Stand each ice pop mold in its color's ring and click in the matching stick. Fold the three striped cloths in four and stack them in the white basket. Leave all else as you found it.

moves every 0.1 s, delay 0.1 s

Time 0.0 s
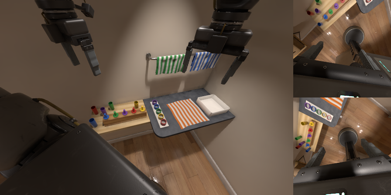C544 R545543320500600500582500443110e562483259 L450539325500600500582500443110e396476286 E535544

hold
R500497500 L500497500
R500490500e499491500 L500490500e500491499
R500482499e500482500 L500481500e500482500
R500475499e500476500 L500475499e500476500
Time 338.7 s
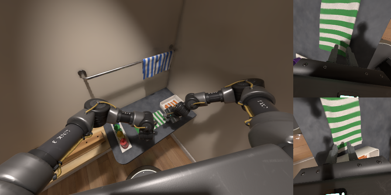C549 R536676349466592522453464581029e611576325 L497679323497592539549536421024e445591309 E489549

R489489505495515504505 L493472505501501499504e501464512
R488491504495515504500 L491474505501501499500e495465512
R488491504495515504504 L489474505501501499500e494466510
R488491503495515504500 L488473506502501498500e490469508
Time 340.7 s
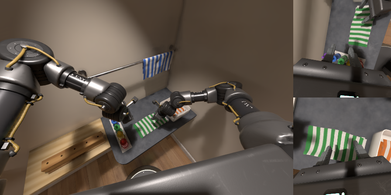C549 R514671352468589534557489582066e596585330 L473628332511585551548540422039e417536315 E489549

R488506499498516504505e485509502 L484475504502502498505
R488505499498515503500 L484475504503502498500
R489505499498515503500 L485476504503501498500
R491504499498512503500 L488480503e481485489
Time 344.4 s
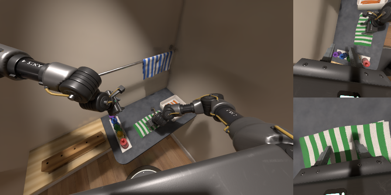C549 R507691350473588539583500556072e585601326 L463611335516582555547542423044e399525307 E489549

hold
hold
hold
R500503500499500499495
hold
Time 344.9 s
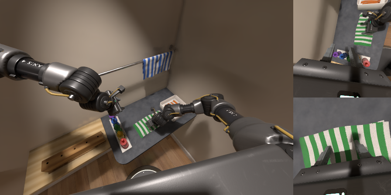C549 R507691350473588539583500556072e585601326 L463611335516582555547542423044e399525307 E489549

hold
R501503500500500500497
hold
hold
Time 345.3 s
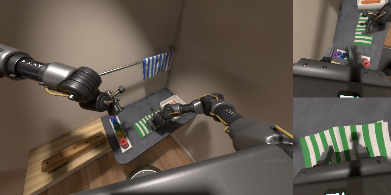C549 R507691350473588539583500556065e585601326 L463611335516582555547542423044e399525307 E489549

hold
R501503500500499500497
hold
hold
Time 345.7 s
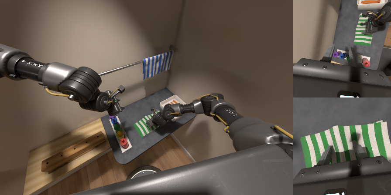C549 R507691350473588539582500557062e585601326 L463611335516582555547542423044e399525307 E489549

hold
R501503500499500499495
hold
R500503500500500500495
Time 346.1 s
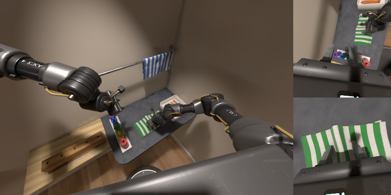C549 R507691350473588539582500557057e585601326 L463611335516582555547542423044e399525307 E489549

R501503500500500500500
R501503500500500500497
hold
R501503500500500499497
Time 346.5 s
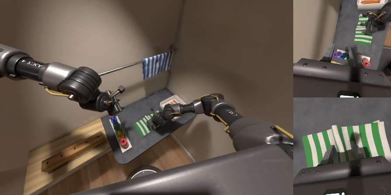C549 R507691350473588539582500557049e585601326 L463611335516582555547542423044e399525307 E489549

hold
R500503500499500500495
hold
R501503500500500500497
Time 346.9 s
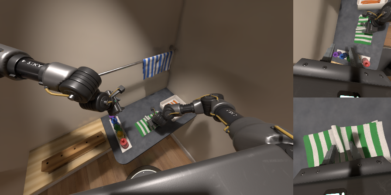C549 R507691350473588539582501557042e585601326 L463611335516582555547542423044e399525307 E489549

hold
hold
hold
R501503500499500499497
hold
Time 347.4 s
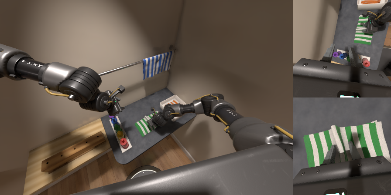C549 R507691350473588539582500557039e585601326 L463611335516582555547542423044e399525307 E489549

hold
R501503500500500500500
R501503500500500500495
hold
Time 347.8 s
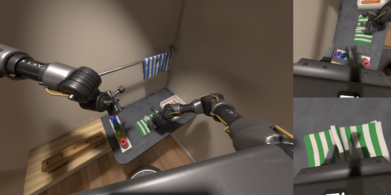C549 R507691350473588539582500557036e585601326 L463611335516582555547542423044e399525307 E489549

R501504499500500500497
hold
R501504499500500499497
hold
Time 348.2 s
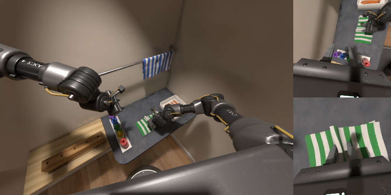C549 R507691350473588539582500557029e586601326 L463611335516582555547542423044e399525307 E489549

R501504500499500499495
hold
R501504500499500500494
hold
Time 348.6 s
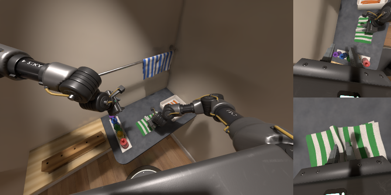C549 R507691350473588539583500557022e585601326 L463611335516582555547542423044e399525307 E489549

R501504500500500499494
hold
R501504500500500500497
hold
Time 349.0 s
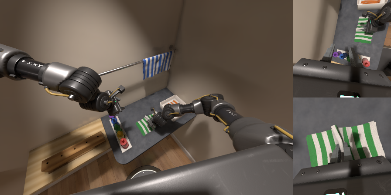C549 R507691350473588539583500556011e585601326 L463611335516582555547542423044e399525307 E489549

R501504500499499500495
R501504500499499499495
hold
hold
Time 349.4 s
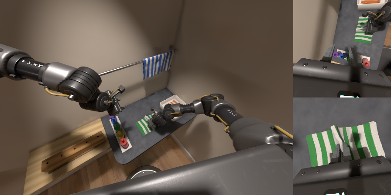C549 R507691350473588539582501557008e585601326 L463611335516582555547542423044e399525307 E489549

hold
hold
R501499500
R501494500
R501487501
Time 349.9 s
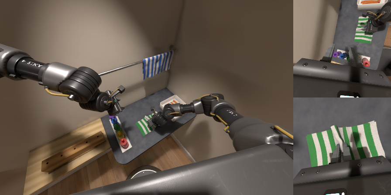C549 R508691350473588538582500557008e585601326 L463611335516582555547542423044e399525307 E489549

R501481501
R501478500e503487507
R501478500
R502479502
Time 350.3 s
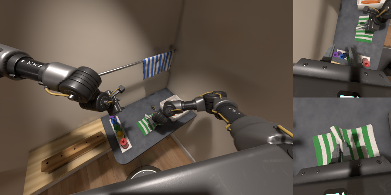C549 R508683350473588538582500557008e587598327 L463611335516582555547542423044e399525307 E489549

R503480502
R504480503
R504480503
R505480503
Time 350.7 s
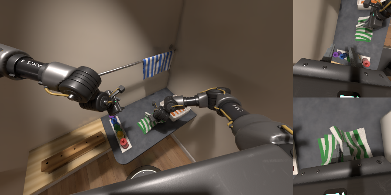C549 R509675351473588538582500557008e589593329 L463611335516582555547542423044e399524307 E489549

R505479504
R506480504
R506481505e503484505
R507482505
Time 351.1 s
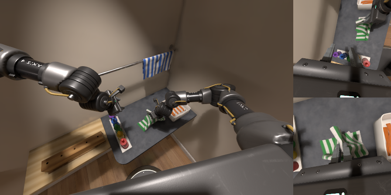C549 R511667352473588538582500557008e591588331 L463611335516582555547542423044e399525307 E489549

R509481506500500499500
R510482506501500499500
R510483507501500498500
R511484507501500498500
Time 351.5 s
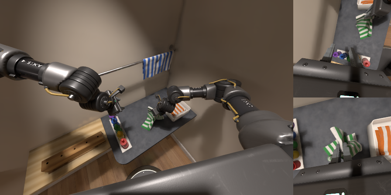C549 R515660355474588539582499557008e594582332 L463611335516582555547542423044e399525307 E489549

R512484508501501498500
R513485508501501498500
R512485508501500498500
R510488507
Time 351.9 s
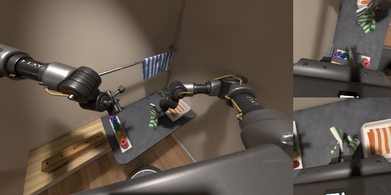C549 R520654358476588540582496557008e596577333 L463611335516582555547542423044e399525307 E489549

R507491505501500499500
R503495503
R501498501
hold
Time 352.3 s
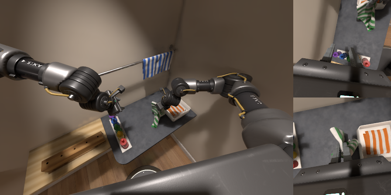C549 R522651360477588541582495557008e598574333 L463611335516582555547542423044e399525307 E489549

hold
hold
hold
hold
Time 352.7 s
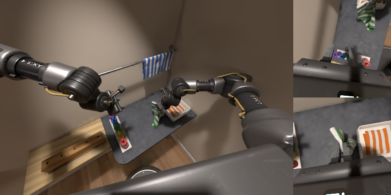C549 R522651360477588541582495557008e598574333 L463611335516582555547542423044e399525307 E489549

hold
hold
hold
hold
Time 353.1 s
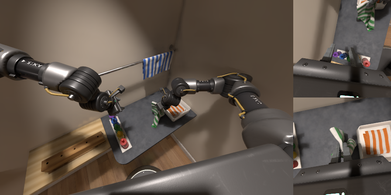C549 R522651360477588541582495557008e598574333 L463611335516582555547542423044e399525307 E489549

hold
hold
hold
hold
hold
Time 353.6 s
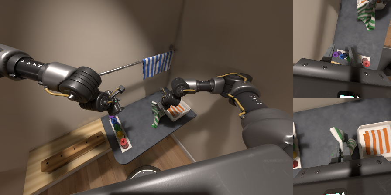C549 R522651360477588541582495557008e598574333 L463611335516582555547542423044e399525307 E489549

hold
hold
R502500498499500500500 L505507499498498498500
R504501496 L511514497496495496503
R507501494498501500500 L518523495494493494500
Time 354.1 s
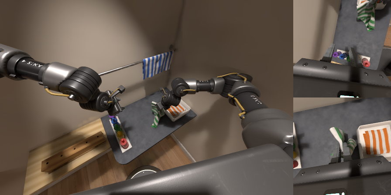C549 R523651360477589541582495557008e599574333 L464612335516582554548541423044e400525307 E489549

R509502493498502499500 L523528494494492492496
R510502492498502499500 L526532494493491491500
R509502492498502499500 L525532494492491491492
R509502491497501499500 L525531493492491491500
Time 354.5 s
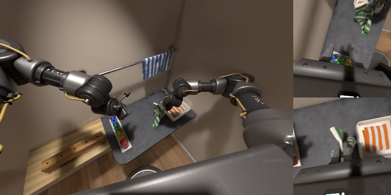C549 R525651357479590539583496555008e600574332 L472623333519585549560529426041e406535312 E489549

R509501491497501499500e505496499 L525531493492491491500e513531507
R509501491498501500500e506496498 L525531493492491491500e512531506
R509501492498502500500 L525532494493491491497e511533504
R509502491497502500500 L525533494493491491500
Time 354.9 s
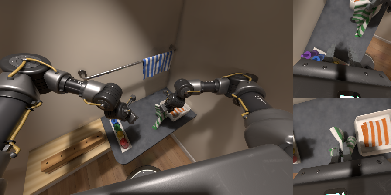C549 R529652353480591536584497554008e603573331 L482635330524588542572513432039e411547315 E489549

R509502492497502499500 L523533496494491492500
R509502491 L522534497497490495500
R509501491498501499500 L521535498500490498500
R510501491498501499500 L521536499501490499500
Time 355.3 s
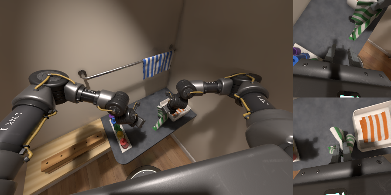C549 R533653350482592534586498552008e605572330 L492649329527588538581500441036e417562316 E489549

R510502492497502500500 L521536501501489499500e530531498
R509502492497502500500 L520537501501489499500e532529496
R508502491 L519537501501489500500e530533493
R509501491498501499500 L519537501502490500500e524543487
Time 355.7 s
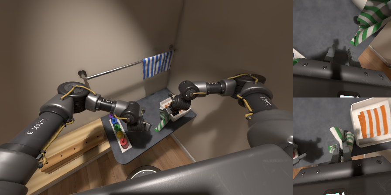C549 R536653347483593531587500550008e607572328 L500664329522588543589500454036e429575315 E489549

R509501491498502499500 L519535501502490499500e518549482
R507501493498501499500 L515529500501491499500e512543482
R504501495 L510521500501494500500e510529487
R502501498499500500500 L505511500501497500500
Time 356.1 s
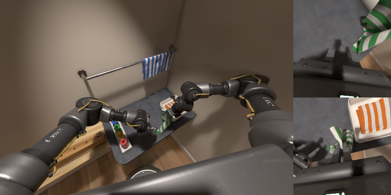C549 R540654343484594529588500548008e610572327 L507677329517587546594500466036e437592309 E489549

hold
hold
hold
hold
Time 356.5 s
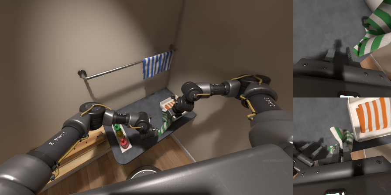C549 R540654343484595528588500548008e610572327 L509680329515587548595500469036e439595307 E489549

hold
hold
hold
hold
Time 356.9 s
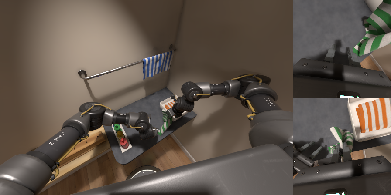C549 R540654343484595528588500548008e610572327 L509680329515587548595500469036e439595307 E489549

L501500500500502500497
L503501499500504500493
L505502498500507500500
L506502498500509500495
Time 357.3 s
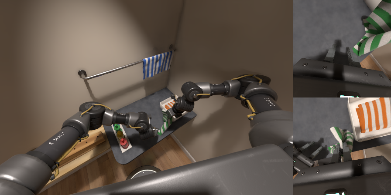C549 R540654343484595528588500548008e610572327 L509680329517587547594500467030e439595307 E489549

L506502498500510500500
L507503498500510500495
L507503497500510500500
L507503497500510500495
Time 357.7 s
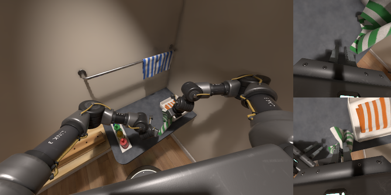C549 R540654343484595528588500548008e610572327 L512681328522587545589500455020e438593308 E489549

L507502497500510499500e500493503
L506503497500510500496
L506502497500510500500
L507503497499510500497
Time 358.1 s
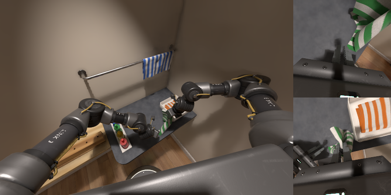C549 R540654343484595528588500548008e610572327 L514683327528587541582501443011e438591309 E489549

L507503498500509500500
L508505498500509500500e499504498
L509507498500510500500e499507497
L509510499500510500495e500509496
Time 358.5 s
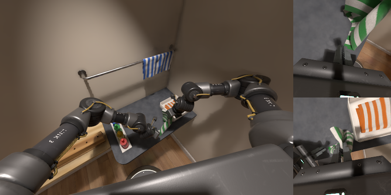C549 R540654343484595528588500548008e610572327 L517684326533587537574501433005e439591309 E489549

L511511500500510499500e501512494
L511511501500510499500e501514493
L508509501500508500500e502510494
L505507501500505500500
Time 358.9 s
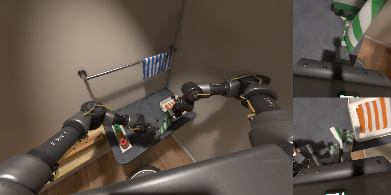C549 R540654343484595528588500548008e610572327 L521688326539587532564500423000e439596307 E489549

L503503500500503500500
L501502500500501500500
hold
hold
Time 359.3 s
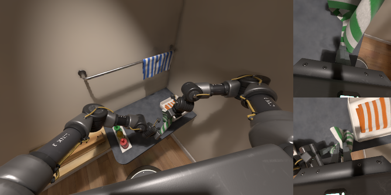C549 R540655343484595528588500548008e610572327 L523691326540587530560500420000e440597306 E489549

hold
L500500499
L500501499
L500502499
L500502500
L500502500
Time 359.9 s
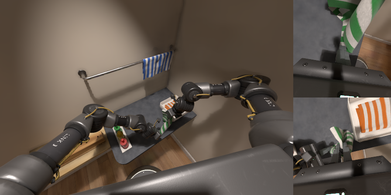C549 R540654343484595528588500548008e610572327 L523691326540587530560500420000e440598306 E489549

L500502500
L498502501
L495503503
L491503507
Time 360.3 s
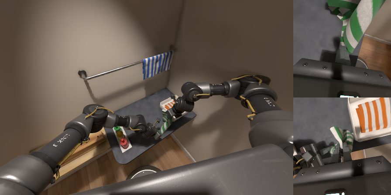C549 R540654343484595528588500548008e610572327 L523691327540587530560500420000e440598306 E489549

R500500500 L487502510
L484502513
L483502513
L483502513
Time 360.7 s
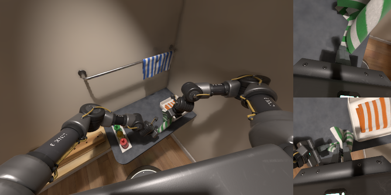C549 R540654343484595528588500548008e610572327 L518691330540587530560500420000e437597306 E489549

L483502513
L483502514
L483502514
L483502513
